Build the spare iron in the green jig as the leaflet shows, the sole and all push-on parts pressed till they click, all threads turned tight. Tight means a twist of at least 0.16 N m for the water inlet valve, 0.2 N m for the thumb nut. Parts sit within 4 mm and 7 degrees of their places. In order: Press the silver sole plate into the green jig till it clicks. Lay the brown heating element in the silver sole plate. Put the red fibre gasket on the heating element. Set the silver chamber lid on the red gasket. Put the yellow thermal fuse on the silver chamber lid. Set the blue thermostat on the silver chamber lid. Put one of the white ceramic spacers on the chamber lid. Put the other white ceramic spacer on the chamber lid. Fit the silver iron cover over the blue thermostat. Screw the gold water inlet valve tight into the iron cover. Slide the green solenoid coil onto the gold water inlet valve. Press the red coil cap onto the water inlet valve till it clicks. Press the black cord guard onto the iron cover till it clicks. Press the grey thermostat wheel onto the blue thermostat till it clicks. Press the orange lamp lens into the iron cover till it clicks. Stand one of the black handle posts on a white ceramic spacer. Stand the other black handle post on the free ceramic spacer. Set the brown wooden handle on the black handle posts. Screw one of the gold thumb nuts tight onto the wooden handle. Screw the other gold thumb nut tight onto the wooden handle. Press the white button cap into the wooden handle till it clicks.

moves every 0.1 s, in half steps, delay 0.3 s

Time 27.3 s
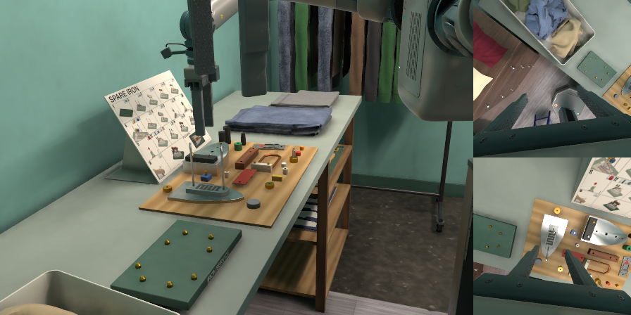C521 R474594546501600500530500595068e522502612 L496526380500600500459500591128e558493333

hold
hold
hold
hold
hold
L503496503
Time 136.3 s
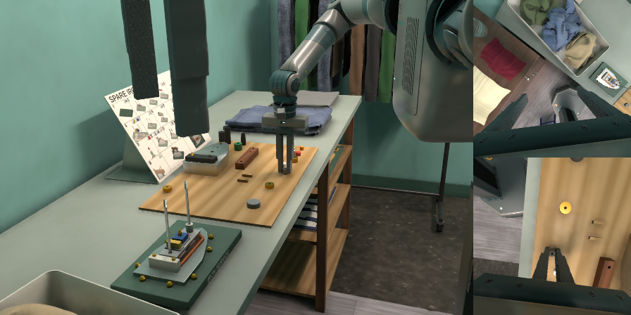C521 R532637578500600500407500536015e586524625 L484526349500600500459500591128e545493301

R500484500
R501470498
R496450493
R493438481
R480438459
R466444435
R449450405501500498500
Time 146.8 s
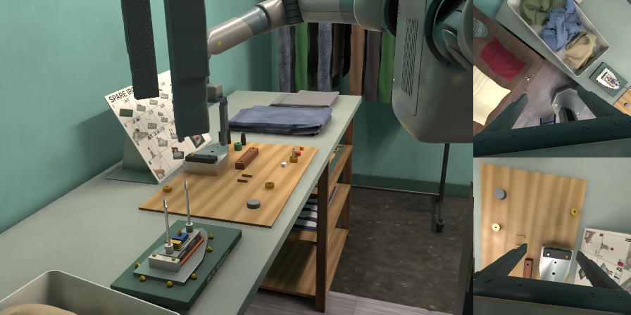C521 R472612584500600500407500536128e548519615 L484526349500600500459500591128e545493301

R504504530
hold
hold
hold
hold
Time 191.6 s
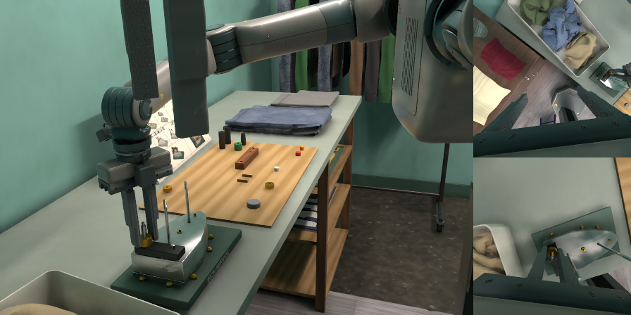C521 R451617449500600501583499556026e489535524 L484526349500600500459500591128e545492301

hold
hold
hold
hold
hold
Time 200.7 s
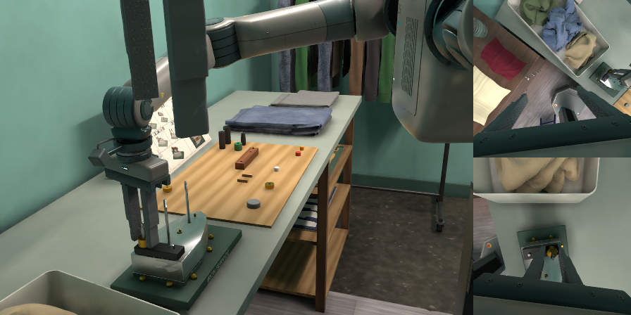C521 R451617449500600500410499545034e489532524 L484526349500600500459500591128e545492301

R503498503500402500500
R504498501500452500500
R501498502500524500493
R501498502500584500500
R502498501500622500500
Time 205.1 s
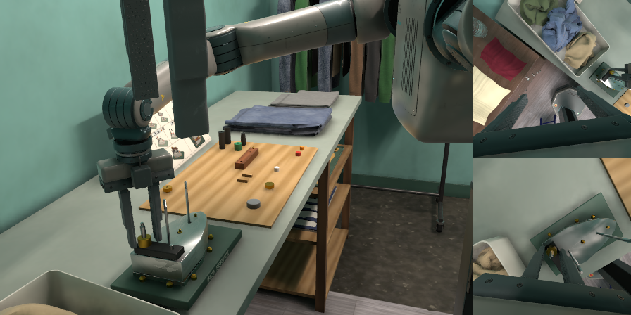C521 R451617449500600501590500544039e490536524 L484526349500600500459500591128e545492301

R501404502500500500505
R503392503
R504394507500498500500
R509414521500496500500
R512442541500494500500
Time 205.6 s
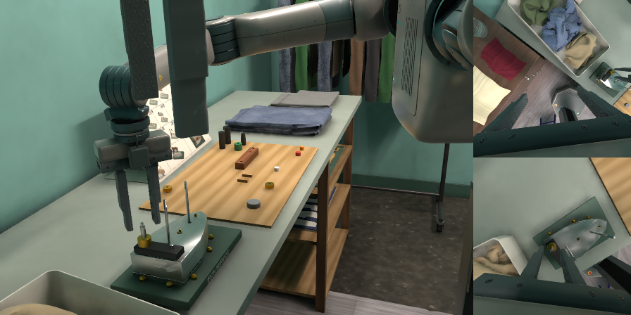C521 R451603449500600501590500544044e488528525 L484526349500600500459500591128e545492301

R518470571500492500500
R523490598498488499500e514490595
R530500626498484499500
R537506647500480500500
R540510658501478498500
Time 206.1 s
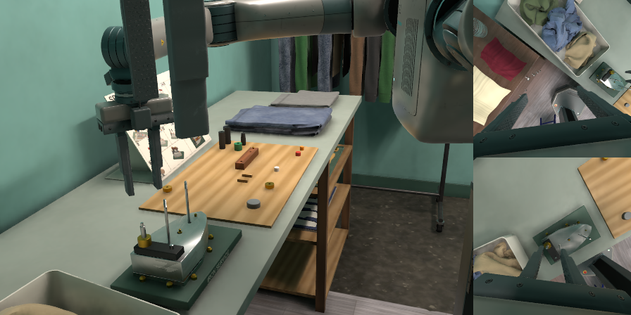C521 R453592459499600501587500548044e489521536 L484526349500600500459500591128e545492301

R541514662501476498500
R541518662501474498500
R542522665501472498500
R543526663501470498500
R540528664500470500500e587506623
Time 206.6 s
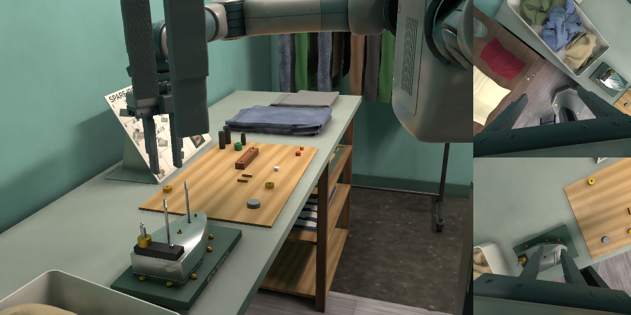C521 R460594490499600500579501562044e499522566 L484526349500600500459500591128e545492301

R540528664500468500500
R540526664500468500500
R541526662500468500500
R541526662502468499500
R541528662502468501500e606496583
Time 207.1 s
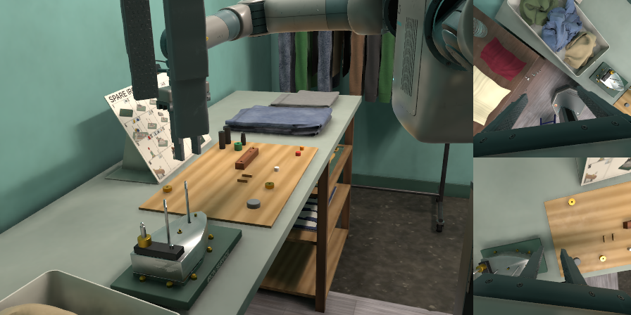C521 R468599521499600499565501576044e514523589 L484526349500600500459500591128e545493301

R541528662502466501500e608498575
R540526664500466500500e612494570
R541526662500468500500
R541526662500468500500
R541526662502468501500
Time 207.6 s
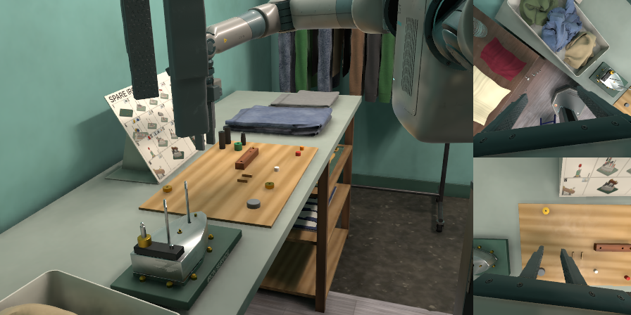C521 R477606557500600500543501590044e542524611 L484526349500600500459500591128e545493301

R541526662502470501500
R541526662502470501500
R541526662500472500500
R541526662500472500500
R539526660502476501500e548494513
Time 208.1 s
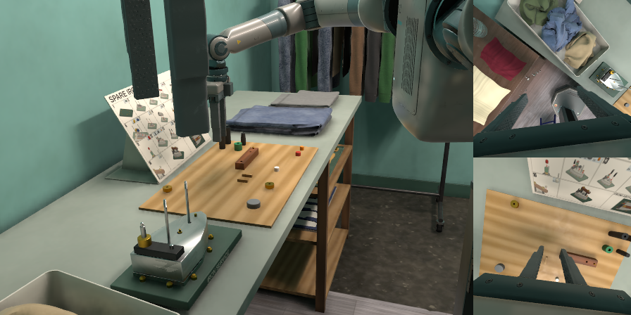C521 R485611591500600499522501598044e563524620 L484526349500600500459500591128e545493301

R538526657502478501500
R536524642502480501500
R531526622502484501500
R525534590502488501500
R517542561502492501500
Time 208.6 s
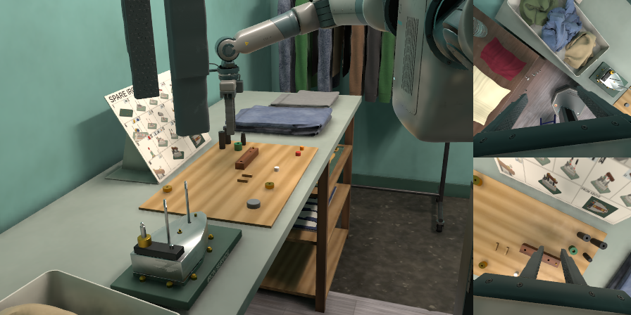C521 R493617624500600499505501600044e574523623 L484526349500600500459500591128e545492301

R508542531
R505536514
R503522505
hold
hold
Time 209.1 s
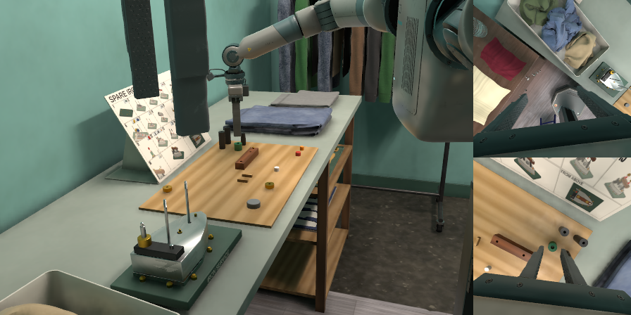C521 R496625637500600499499501600044e574526623 L484526349500600500459500591128e545492301

R501498498
hold
hold
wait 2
R501498496
hold
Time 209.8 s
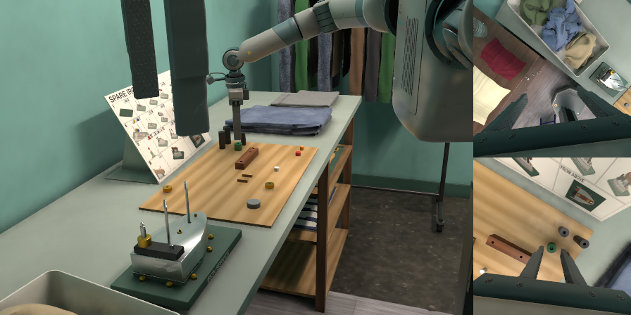C521 R496627637500600500499500600044e573526623 L484526349500600500459500591128e545492301

R501498496
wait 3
R504512499
R504526499
R506540500
R504546499
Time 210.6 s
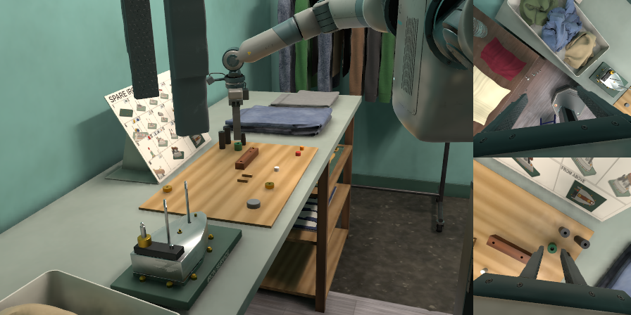C521 R496627637500600500499500600044e573526623 L484526349500600500459500591128e545492301

R502540501
R502530499
hold
hold
R502500501
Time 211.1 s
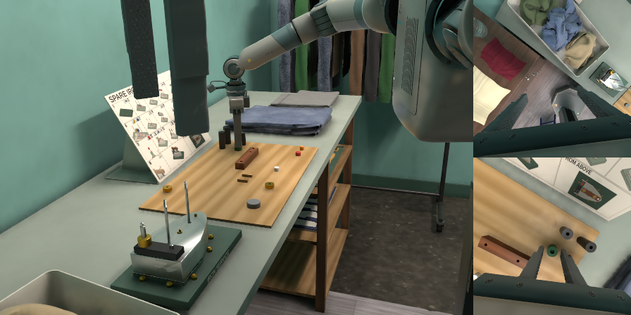C521 R497635637500600500499500600044e571529622 L484526349500600500459500591128e545492301

R502498501502498501475
hold
hold
hold
hold
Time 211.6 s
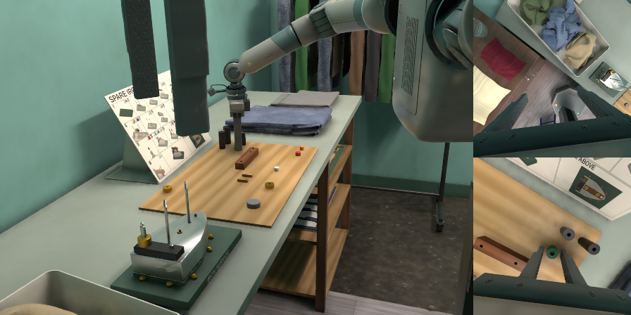C521 R497637637500600500498500600026e571530622 L484526349500600500459500591128e545492301

hold
R501484498500500500490
R501468498
R501446496
R501432490500498500500
R495434472500496500500
R491444448498494499500
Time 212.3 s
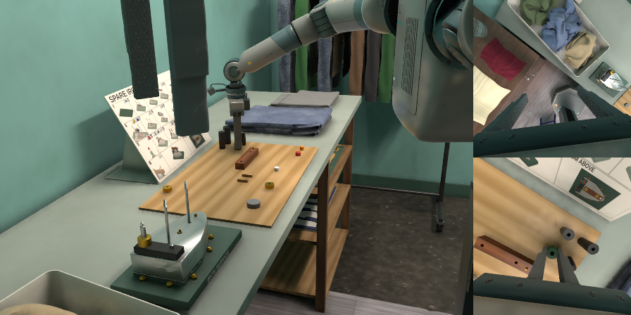C521 R497635637500600500498500600025e571529622 L484526349500600500459500591128e545492301

R483458417498490499500
R476466390500486500500e482486497
R468468365500480500500
R466468350500478500500
R466468342498474499500
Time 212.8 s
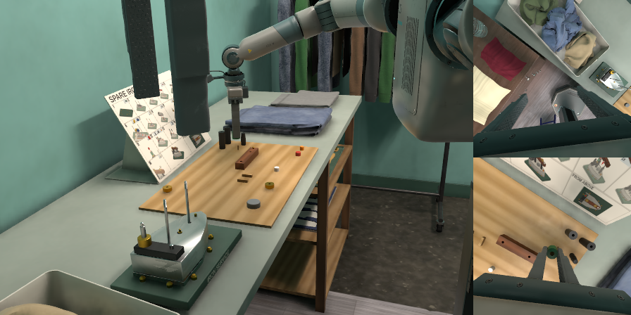C521 R495623627500600500494500600025e574525623 L484526349500600500459500591128e545492301

R465468339498472499500
R465468337498470499500
R465468339498470499500e415500471
R465468339500470500500e406498464
R465468339500468500500e398500456
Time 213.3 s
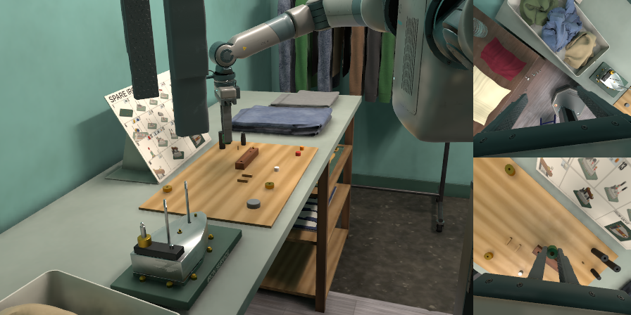C521 R487617596500600501477499597025e563525620 L484526349500600500459500591128e545492301

R465468339500466500500e392498448
R465468339498466499500
R465468339498466499500
R467468340498466499500
R465468339500466500500
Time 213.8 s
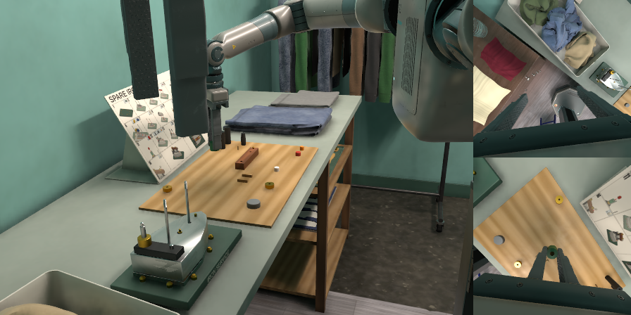C521 R479610563500600501455499589025e543524612 L484526349500600500459500591128e545493301

R465468339500466500500e386494403
R465468339498466501500e393490398
R464468341498466501500
R464468341498466501500
R466468342500466500500
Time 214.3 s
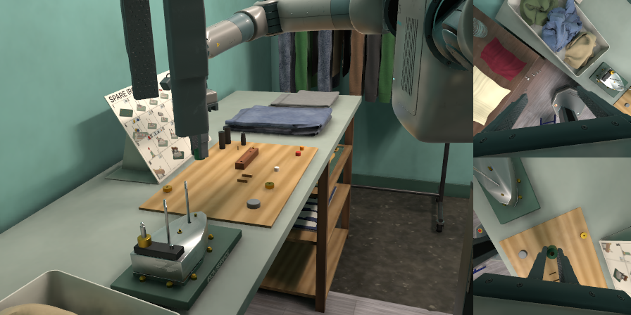C521 R471605533500600501437500577025e524524598 L484526349500600500459500591128e545493301

R467468340500468500500
R465468339499470502500
R464468341498472501500e430484354
R466468342498474501500
R467470346499476502500
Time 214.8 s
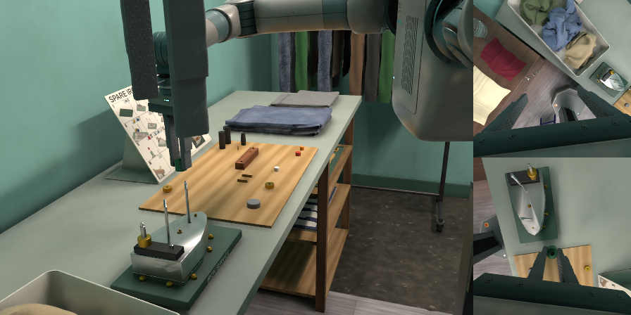C521 R463598496501600501418500558025e500522568 L484526349500600500459500591128e546492301

R470474353499478502500
R473486372499482502500
R479498395498486501500
R485520427498490501500
R491538456
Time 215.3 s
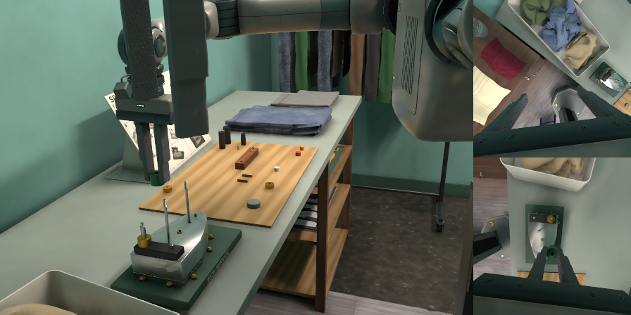C521 R455592464501600501409500542025e489519538 L484526349500600500459500591128e545492301

R495544480499496502500
R500536492
R501522498
hold
hold
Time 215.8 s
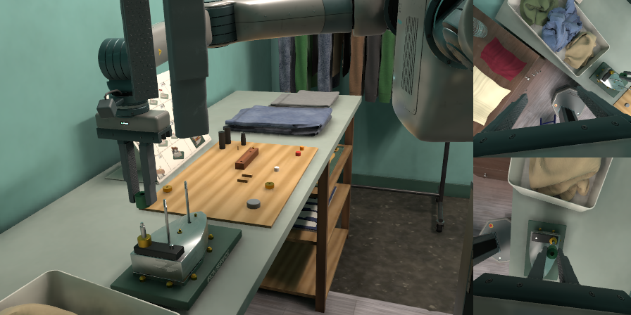C521 R452598451500600500407500537025e488523527 L484526349500600500459500591128e545492301

hold
hold
hold
R503498503
R505498505
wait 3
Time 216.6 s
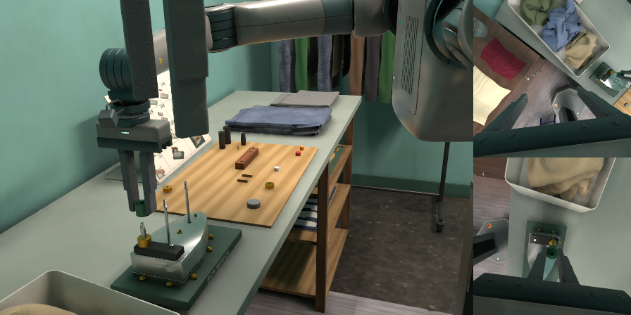C521 R452600451500600500407500536025e488524527 L484526349500600500459500591128e545492301

hold
R497502495
R494508492
R494512490
R497512495
R500516500
